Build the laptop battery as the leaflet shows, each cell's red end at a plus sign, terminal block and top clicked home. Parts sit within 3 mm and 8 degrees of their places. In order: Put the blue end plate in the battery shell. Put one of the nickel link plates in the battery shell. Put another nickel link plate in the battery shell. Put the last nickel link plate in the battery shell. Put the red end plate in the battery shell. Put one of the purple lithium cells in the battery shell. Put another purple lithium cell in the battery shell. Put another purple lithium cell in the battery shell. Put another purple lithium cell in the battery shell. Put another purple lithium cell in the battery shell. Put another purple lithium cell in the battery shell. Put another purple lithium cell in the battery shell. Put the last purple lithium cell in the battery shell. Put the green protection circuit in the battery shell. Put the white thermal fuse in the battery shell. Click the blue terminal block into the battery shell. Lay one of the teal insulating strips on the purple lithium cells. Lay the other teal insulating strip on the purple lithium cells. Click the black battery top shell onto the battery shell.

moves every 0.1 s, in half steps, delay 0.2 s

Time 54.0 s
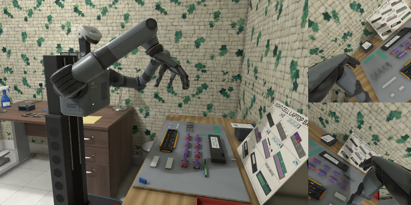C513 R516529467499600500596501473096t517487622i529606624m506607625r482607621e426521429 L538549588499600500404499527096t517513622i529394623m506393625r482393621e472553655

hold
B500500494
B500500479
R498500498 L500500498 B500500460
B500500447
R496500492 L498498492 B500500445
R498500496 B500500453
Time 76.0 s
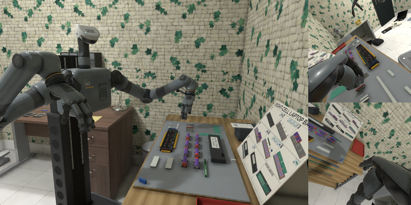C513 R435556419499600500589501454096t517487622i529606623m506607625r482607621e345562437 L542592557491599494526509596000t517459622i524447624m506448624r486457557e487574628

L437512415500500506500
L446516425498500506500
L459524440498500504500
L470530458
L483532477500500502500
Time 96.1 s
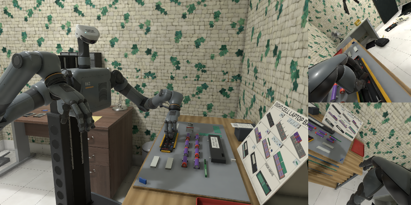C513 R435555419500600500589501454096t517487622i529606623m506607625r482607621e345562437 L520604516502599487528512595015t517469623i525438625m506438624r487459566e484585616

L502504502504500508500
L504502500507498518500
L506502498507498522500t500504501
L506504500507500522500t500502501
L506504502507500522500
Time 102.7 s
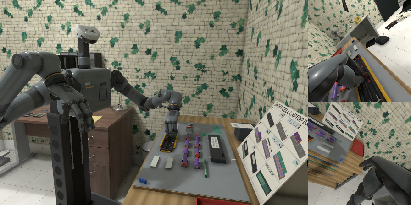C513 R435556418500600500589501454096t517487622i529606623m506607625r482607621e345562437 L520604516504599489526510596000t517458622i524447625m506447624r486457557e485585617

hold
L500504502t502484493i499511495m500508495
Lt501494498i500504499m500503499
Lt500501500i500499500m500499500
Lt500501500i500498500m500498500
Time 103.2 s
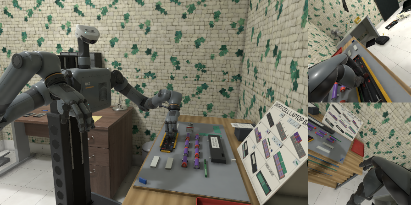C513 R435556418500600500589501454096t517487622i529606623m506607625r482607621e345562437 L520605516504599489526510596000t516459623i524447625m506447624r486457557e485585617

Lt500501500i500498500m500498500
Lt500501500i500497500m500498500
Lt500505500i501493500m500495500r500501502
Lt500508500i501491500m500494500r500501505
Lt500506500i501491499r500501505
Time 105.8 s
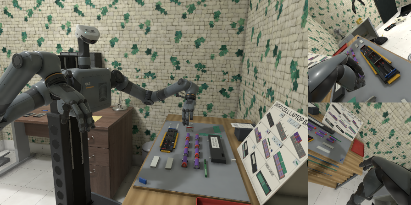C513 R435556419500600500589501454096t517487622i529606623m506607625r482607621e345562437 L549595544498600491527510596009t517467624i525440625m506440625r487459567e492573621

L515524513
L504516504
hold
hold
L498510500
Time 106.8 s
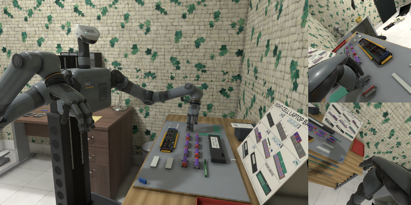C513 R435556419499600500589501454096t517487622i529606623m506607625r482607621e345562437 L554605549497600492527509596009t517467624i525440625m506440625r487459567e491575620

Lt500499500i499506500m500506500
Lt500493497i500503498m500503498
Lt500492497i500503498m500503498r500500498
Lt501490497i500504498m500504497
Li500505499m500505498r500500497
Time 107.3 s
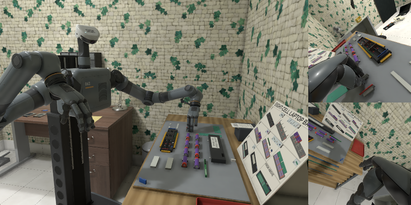C513 R435556418500600500589501454096t517487622i529606623m506607625r482607621e345562437 L554606549498600491527509596000t517462623i524446624m506446625r487459567e491575620

Lt501491498i499506499m500506498
Li499507498r500500498
L500494500t501489497m500507497
L500482500
L498464500t502487495i499508496m500507496r500500499
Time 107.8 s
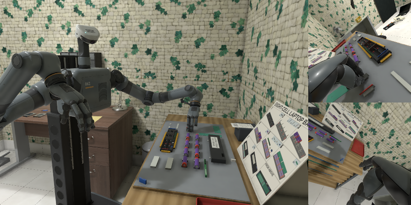C513 R435556418500600500589501454096t517487622i529606623m506607625r482607621e345562437 L554606549497600491527509596000t517460624i524446625m506446625r487459563e491575620

L494452494
L481452475500498502500t502485494i499509496r500499498
L465460452502498504500
R500500500 L450470431502500506500t502483493i499510496m500508496
L439478417500502506500
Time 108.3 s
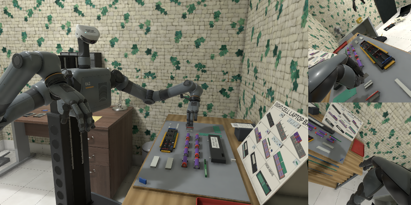C513 R435555419499600500589501454096t517487622i529606623m506607625r482607621e345562437 L550595543496600492525509596000t517459623i524446624m506447624r487459561e493573619

L431488410500500506500t503482493i499511496r500500499
L429494408500500508500
L429502406500500508500t503480492i499512495m500510495
L433508410500500506500
L439512419500500506500t503478491i499513494r500500499
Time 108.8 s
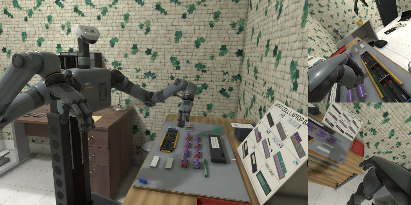C513 R435555419499600500589501454096t517487622i529606623m506607625r482607621e345562437 L533592521490599493526509596000t517459623i524447625m506447624r487458560e494576610

L448518431t504477490i499513494m500510495
L459524444500500504500t504476489i499514494m500511494
L470530462
L485532479t504474488i499515493m500512493
L494528494
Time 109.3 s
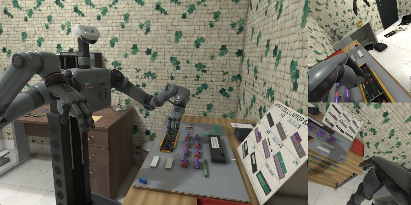C513 R435556418499600500589501454096t517487622i529606623m506607625r482607621e345562437 L518598501486599495525509596000t517459623i524447625m506447624r487458559e494580600

L498518500t505473487i499516493m500513493r500499499
Lt505472486i499516492
L500502500
Lt505470485i499517492m500514492r500500499
hold
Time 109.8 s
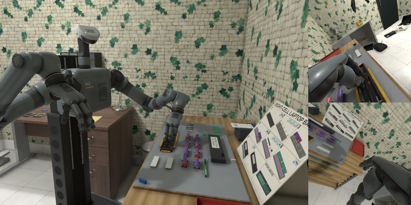C513 R435555419499600500589501454096t517487622i529606623m506607625r482607621e345562437 L517602500486599495525509596000t517459623i524447624m506447624r487458558e492582600

Lt505469483i499518491r500500499
Lt506468483i498519491m500515491
L500502502498500502500
L500506502496500504500
L500508502
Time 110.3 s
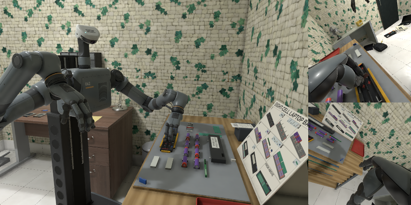C513 R435556419500600500589501454096t517487622i529606623m506607625r482607621e345562437 L517602501485599494525510596000t517458623i524447624m506447624r486458557e492582600

L500508500
L500506496
L500504494
L500504494
L500502492
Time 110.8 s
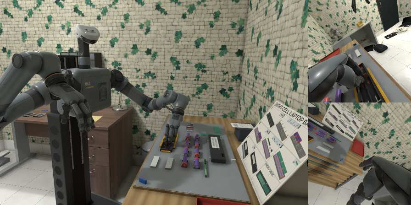C513 R435555419500600500589501454096t517487622i529606623m506607625r482607621e345562437 L517604500484598493525511596000t517459623i524447624m506447624r486458557e492583600

L502500494
L504500496
L508500498500500500500
L512500501
L512500505500494498500
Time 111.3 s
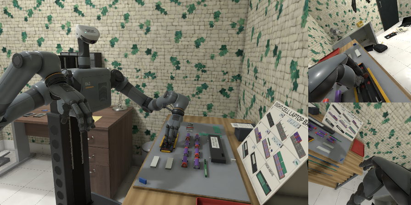C513 R434555419500600500589501454096t517487622i529606623m506607625r482607621e345562437 L517604499483598493525511596000t517459623i524447624m506447624r486458557e492582599

L512500507498490494500
L510502505497502488500
R504500502 L506502504497514484500
L506502504497516484500
L504502504497510484500
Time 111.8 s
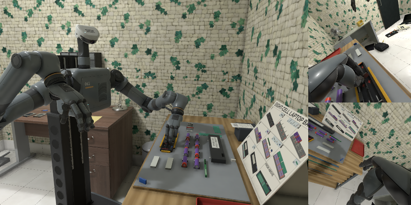C513 R434555419500600500589501454096t517487622i529606623m506607625r482607621e345562437 L517604500491599492530511595000t517458623i524446625m506447624r486458557e492583601

L504502502497492488500
L504500500500476492500i498521489r500499499
L502500500500478494500
L502500500498488494500
L502500500498502494500t505468483i498519490
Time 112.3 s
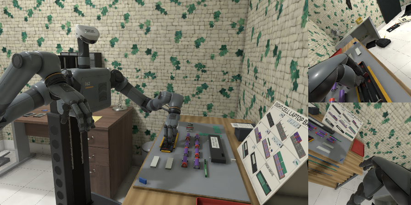C513 R435555419500600500589501454096t517487622i529606623m506607625r482607621e345562437 L517604500499600490522510597000t517458623i524447624m506447624r486457557e490584604

R500500500 L500498502500512496500
L502498502500510496500
hold
hold
L502502500500500500500
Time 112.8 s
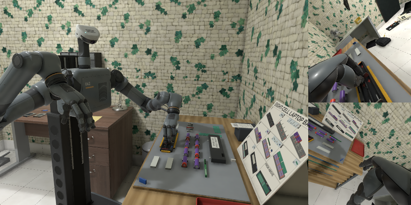C513 R435556419500600500589501454096t517487622i529606623m506607625r482607621e345562437 L517604500502599489527510596000t517458623i524447624m506447624r486457556e490584605

L500504500t503475488i499515493m500511494
Lt501491497i500505498m500504498
Lt500501500i500499500m500499500
Lt500502500i500499500m500499500
Lt500502500i500499500m500499500
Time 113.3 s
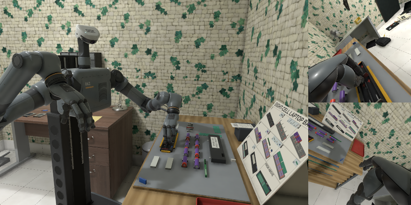C513 R435555419500600500589501454096t517487622i529606623m506607625r482607621e345562437 L517604500502599489527510596000t517459623i524445625m506446625r486457556e490584605

Lt500503500i500499500m500498500
Lt500507500i500495499m500494499r500501502
Lt500510500i501493499m500493499r500502505
Lt500511501m500495500r500503506
Lt499510502i500497501r500502507
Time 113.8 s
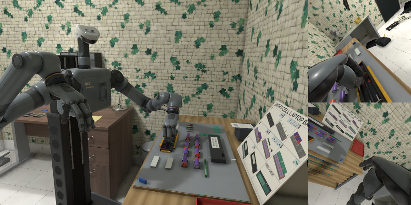C513 R435556419500600500589501454096t517487622i529606623m506607625r482607621e345562437 L517604500502599489527510596006t517463622i525441624m506440624r487458558e490584604

Lt499508502i500500501r500501505
Lt499507501r500500504
L502504502t499507501
L502504504
Lt500501501
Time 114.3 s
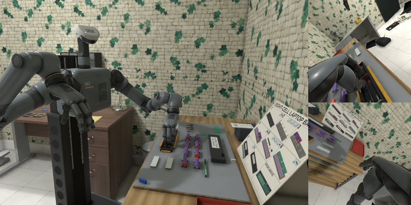C513 R435556419500600500589501454096t517487622i529606623m506607625r482607621e345562437 L517604500502599489527510596016t517471623i525438625m506438625r487460566e490584604

Lt500496500
L498496498t501495500
L498488498
L502478502t500496500i500502500m500502500
L509466514t500496499i500503499m500502499
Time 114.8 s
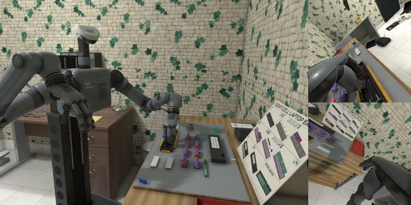C513 R435556419499600500589501454096t517487622i529606623m506607625r482607621e345562437 L517603500502599489527510596014t517469624i525438625m506438625r487460566e490584605

L518460527t501490497i500506498m500505498r500500498
L531464546500500502500t500497499i500502499m500501499r500501500
L544472566t500501501i500499501m500500501r500500501
L557480583502500502500
L563486593502500504500
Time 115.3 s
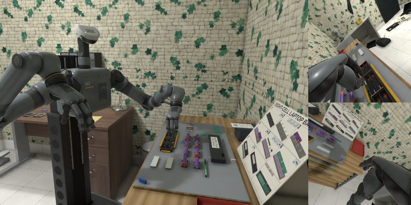C513 R435556419500600501589501454096t517487622i529606623m506607625r482607621e345562437 L524595510502599489527510596005t517463623i525442624m506441624r487460566e492580610

L563492597t500501500
L565496597502500502500
L565502597502500504500
L565506595
L559510587502500502500
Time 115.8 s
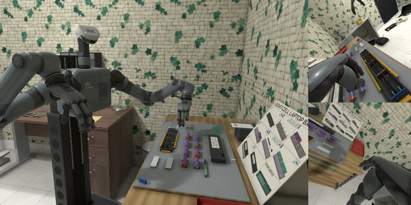C513 R435556419500600501589501454096t517487622i529606623m506607625r482607621e345562437 L543593539499600490526510596009t517466624i525440625m506440625r487460567e491574621

L552514579502500502500
L544520564
L535524550
L522524531502500500500
L511522515
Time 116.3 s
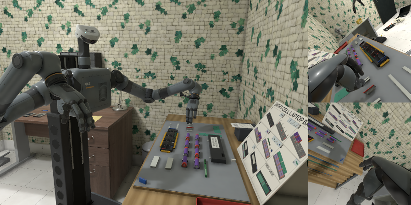C513 R435555419500600500589501454096t517487622i529606623m506607625r482607621e345562437 L555598556497600490526510596009t517466624i525440625m506440625r487460567e491571625

L504514506
L500506502
hold
hold
L500502498
L500510498
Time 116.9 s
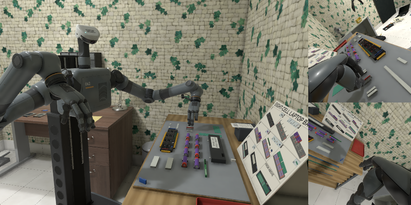C513 R435556419499600500589501454096t517487622i529606623m506607625r482607621e345562437 L556601558497600491526509596009t517466624i525440625m506440625r487460567e491571624

L498520498
L498526500
L500526500t500497500i500504500m500503500
L500518500t500495500i499506500m500505500
Li499506500m500505500
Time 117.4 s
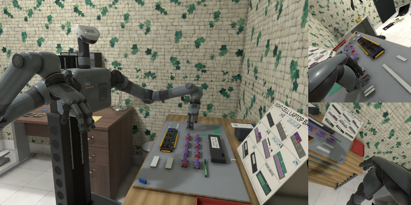C513 R435556419499600500589501454096t517487622i529606623m506607625r482607621e345562437 L556607558497600491527509596007t517465624i525442625m506441625r487460567e490573624

Lt500501500i500502500m500506500
L500502502t501493498i500505498m500503498r500500499
Lr500500498
Lt501492498i500505499m500503498
Lt500493498i500504499r500500498
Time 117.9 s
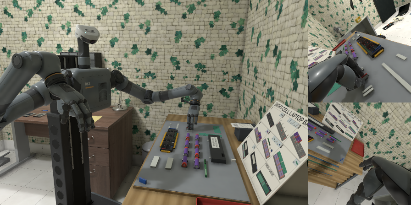C513 R435556419500600500589501454096t517487622i529606623m506607625r482607621e345562437 L556607558498600491527509596000t517462623i524446624m506445624r487460566e490574624

Li500505498m500504498r500500498
Lt501492498i500506498m500505498r500500498
Lt501491497i499507497m500506497r500500498
hold
Lt501489496i499508497m500507497
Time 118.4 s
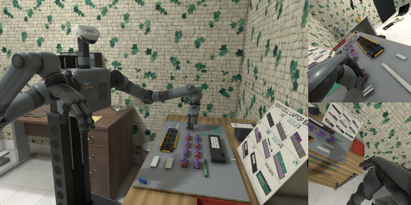C513 R435556419500600500589501454096t517487622i529606623m506607625r482607621e345562437 L556607558498600491527509596000t517460623i524446625m506445624r487460563e490574624

hold
Lt502488496i499509497r500499499
Lt502487495m500508496
Lt502486495i499510496r500499499
Lt502485494m500509495r500500499
Lt502484493i499511495
